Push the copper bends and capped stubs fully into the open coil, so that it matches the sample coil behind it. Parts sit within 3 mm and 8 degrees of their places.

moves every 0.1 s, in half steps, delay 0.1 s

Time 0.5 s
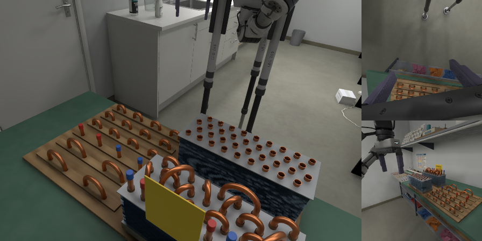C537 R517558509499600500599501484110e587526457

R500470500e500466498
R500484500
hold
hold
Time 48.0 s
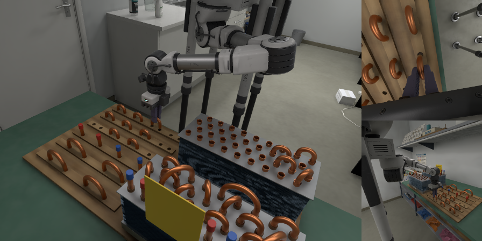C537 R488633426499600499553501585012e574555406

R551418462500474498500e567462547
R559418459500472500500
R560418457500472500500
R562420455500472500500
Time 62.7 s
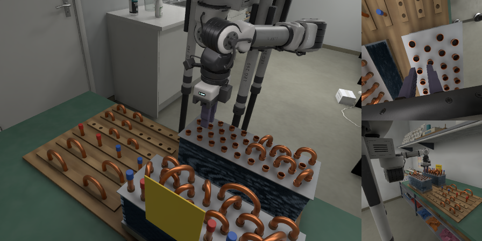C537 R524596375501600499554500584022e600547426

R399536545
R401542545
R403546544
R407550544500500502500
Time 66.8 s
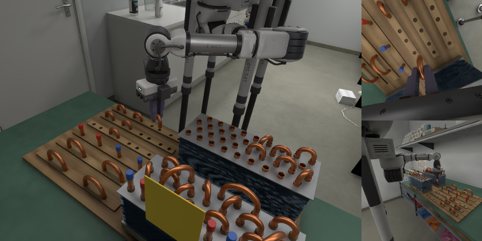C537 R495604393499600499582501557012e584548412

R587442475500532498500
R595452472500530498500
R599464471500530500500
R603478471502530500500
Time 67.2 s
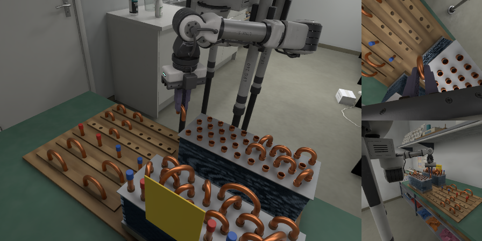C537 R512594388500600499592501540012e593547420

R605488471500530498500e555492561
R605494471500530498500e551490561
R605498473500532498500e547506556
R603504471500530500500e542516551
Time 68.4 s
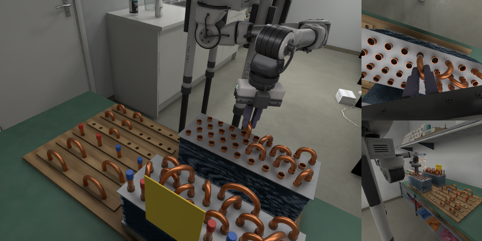C537 R556597376500600500600500495012e615550444

R500508498
R500516498498502500500
R498520500
R500520500
R500518500
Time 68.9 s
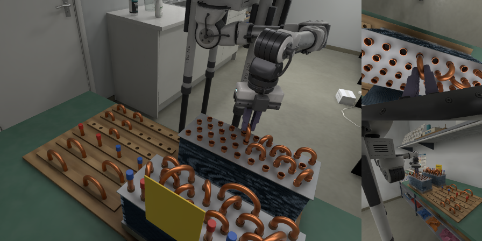C537 R556600376500600499600500494012e615552444

R500514500
hold
R500506500
hold
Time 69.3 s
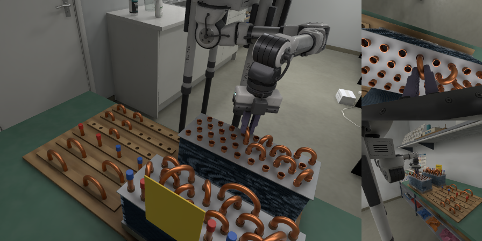C537 R556602376500600499600500494012e615553444

hold
R500502500500500500510
hold
R500500500
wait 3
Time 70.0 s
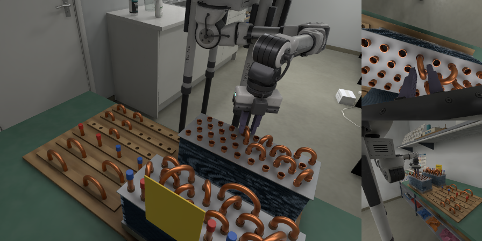C537 R556602376500600499600500494022e615553444

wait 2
R500482500
R498462502
R489448508
R476448518500498500500
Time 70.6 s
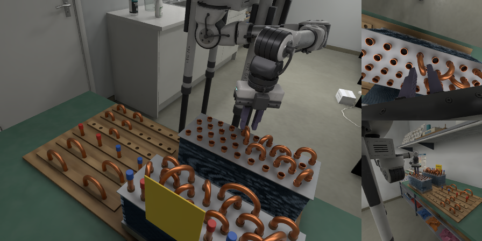C537 R556597376500600499600500494022e615551444

R453466535500492498500
R431490551502484498500
R416512561502478500500
R414526563500472502500
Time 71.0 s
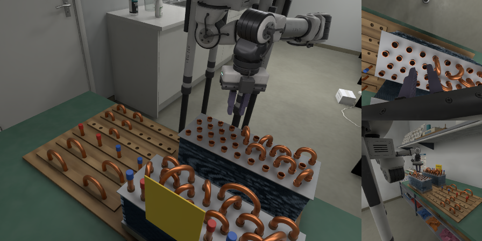C537 R545592384501600499600499502022e613546443

R414534565500470502500
R414536563500468502500
R412538563500468500500
R414538563500468500500e459480455
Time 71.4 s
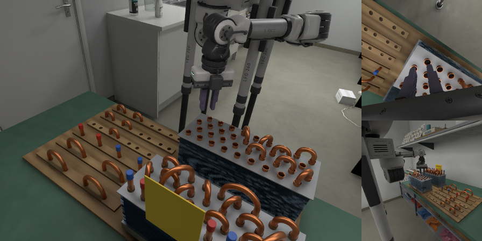C537 R527599397501600499597500524022e609544438

R414538563502470502500e450480451
R416538563502470502500
R414538563500468502500
R414540561500468500500
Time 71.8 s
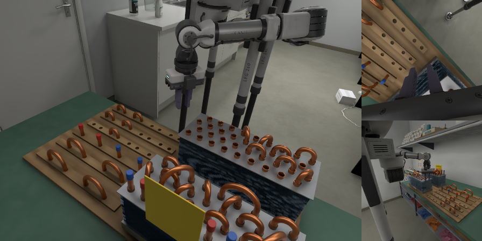C537 R509607410501600499589500545022e599539427

R414540561500468500500
R416540561500470502500e410500438
R416538563500470502500e405534433
R416540561500468502500e396540436
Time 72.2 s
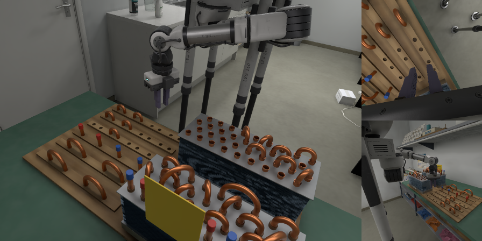C537 R488616425501600499575500566022e575539411

R416542561500468502500e385526448
R420542558500470502500e383518460
R431542551500474500500
R445542538500478500500
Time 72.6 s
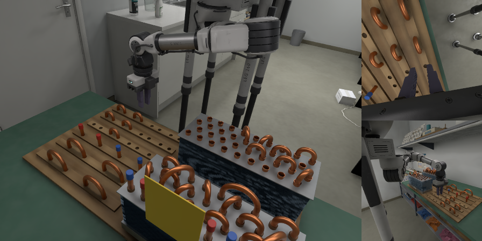C537 R472625437500600500560500580022e551544401

R469538521500486502500
R489532508500494502500
R500518502
hold
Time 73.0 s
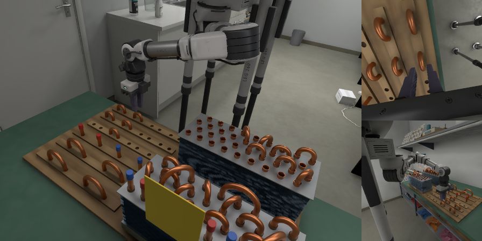C537 R468632440500600500554500584022e544547400

R500500500
hold
R500502498
R500514498
R498526498
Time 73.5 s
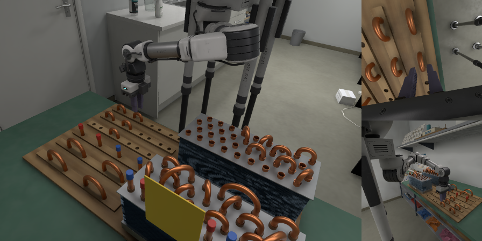C537 R468632440500600500555500584022e544548400

R498532500
R500532502500500502500
R500524500
R500512500
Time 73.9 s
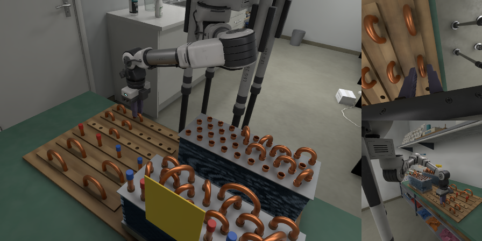C537 R468639440499600500555500584022e543551399

R500506500
hold
hold
R500498500500500500478
hold
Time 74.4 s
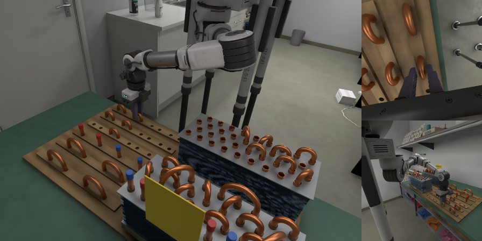C537 R468640440499600500555501584022e543552399

R500500500
hold
hold
hold
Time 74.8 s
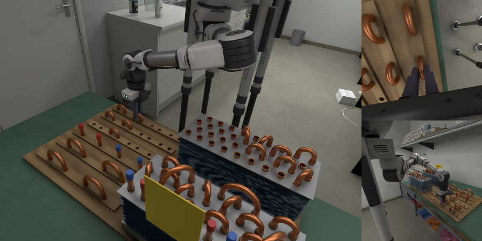C537 R468640440499600500555501584012e543552399

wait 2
R500484500
R502464498
R514448488500494500500
R527440474500486500500
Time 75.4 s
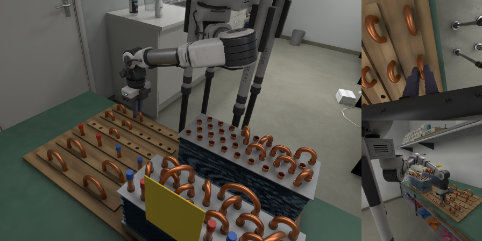C537 R468635439499600500554501584012e546548400

R544436455500478500500
R558436443500474498500
R565440436500472498500
R565442434500472500500
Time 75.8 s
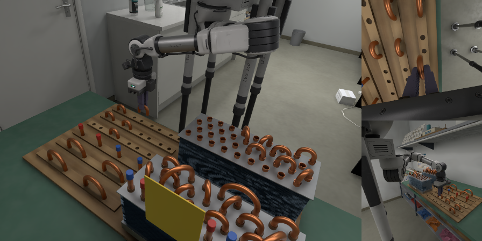C537 R476623431499600500542501591012e560542404

R567444434500472500500
R567444434500472498500
R565444434500472498500e577508541
R565444432500472498500e572530534
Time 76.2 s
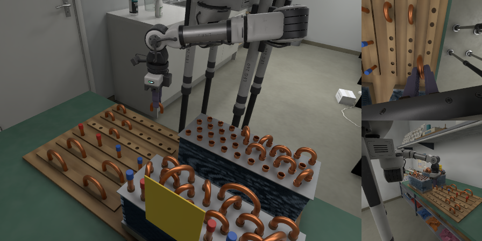C537 R490611417499600499523501597012e580536414

R569448431500472500500
R571452429500472500500
R571458429500472498500
R572464427500472498500
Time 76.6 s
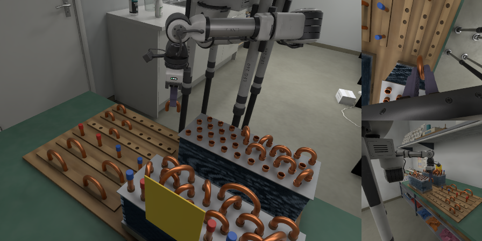C537 R505600403499600500503501600012e594540423

R576472424500472498500
R578480422500472500500
R578486422500472500500
R576492422500472498500
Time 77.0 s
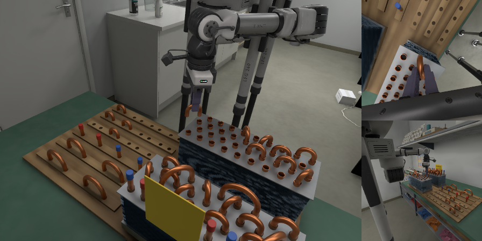C537 R521594387500600500482500598012e600539430

R576498422498472498500
R572502425498474498500
R563508436500476500500
R549514450500482500500
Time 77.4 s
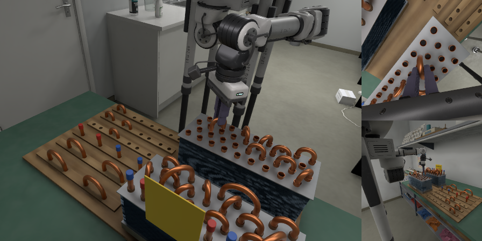C537 R536593371500600500463500593012e603540432

R530522471498488498500
R510524488
R502516498
R500506500
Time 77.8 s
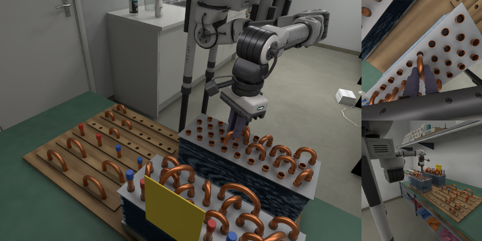C537 R544597364501600499454501589012e604542432

hold
hold
R498506500500500502500
R498514500
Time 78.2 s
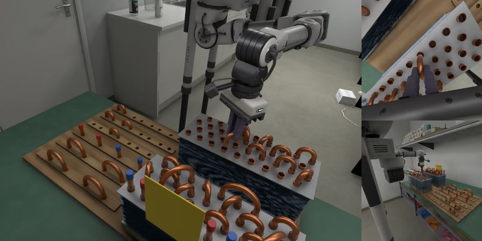C537 R544598364501600499455501589012e604542432

R498520500
R498520500
R500518500
R500516500
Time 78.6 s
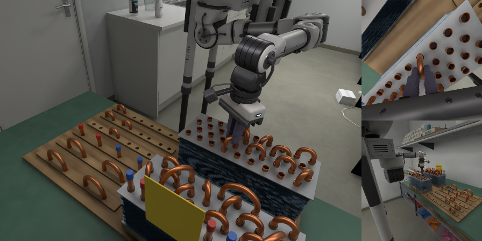C537 R543602364500600499455501589012e604544432

hold
hold
R498502500502500500510
hold
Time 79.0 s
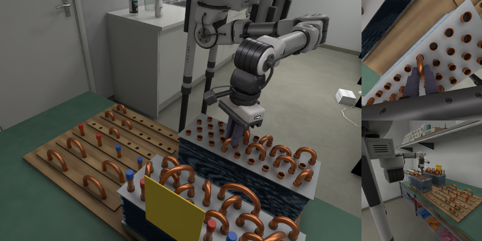C537 R543602364500600499455501589012e604545432

R498500500
R500500500
hold
hold
hold
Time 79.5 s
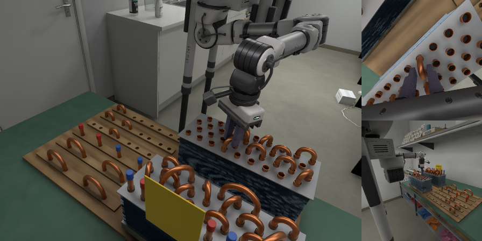C537 R543602364500600500455500589022e604545431

hold
R500482500
R498464502
R489452506
R476454514500502500500
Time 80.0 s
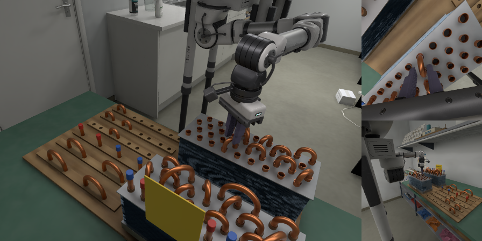C537 R543599365500600500455500589022e604543432

R449470526500508500500
R427494539500516500500
R412514545500524500500
R410526547500528500500
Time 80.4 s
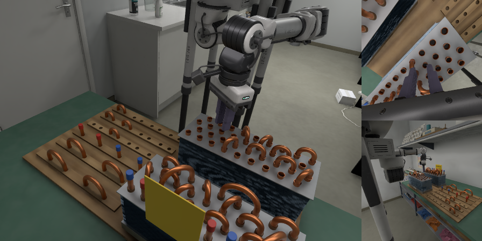C537 R534593370500600500460500592022e601539430

R408532548500530500500
R408536548500530502500
R408536548500532502500
R408536548500532500500
